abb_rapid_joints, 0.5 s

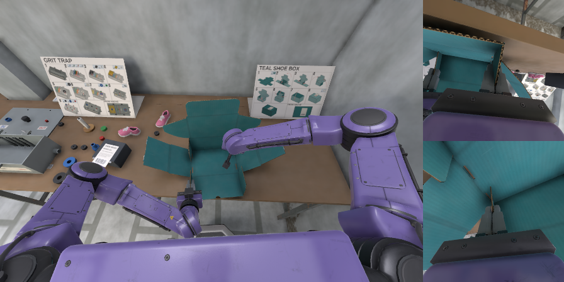R joints 92 32 59 107 -105 -75 127, 506 -124 886, 41 -10 -91, 26 96 1, 6. L joints 60 27 54 124 -147 -127 167, 350 77 855, 84 4 -54, -4 100 0, 6. Torso joints 834. Base. Head -3 56. Camera 118 -3 1537, 56 -3 -83, -5 -100 0
T_ROB_R: MoveAbsJ [91.9,32.3,58.7,107.5,-104.9,-75.2,126.6], vmax, fine, tool0;
T_ROB_R: g_MoveTo 6.0;
T_ROB_L: MoveAbsJ [59.8,26.7,54.3,123.5,-147.3,-126.5,166.5], vmax, fine, tool0;
T_ROB_L: g_MoveTo 6.3;
Set_torso [833.5];
Set_base [0.0,0.0,0.0];
Set_head [-2.8,56.2];

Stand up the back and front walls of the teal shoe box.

T_ROB_R: MoveAbsJ [91.6,32.2,58.7,106.7,-104.5,-74.6,125.5], vmax, fine, tool0;
T_ROB_R: g_MoveTo 0.0;
T_ROB_L: MoveAbsJ [73.6,32.5,62.2,127.6,-126.2,-101.9,146.5], vmax, fine, tool0;
T_ROB_L: g_MoveTo 0.0;
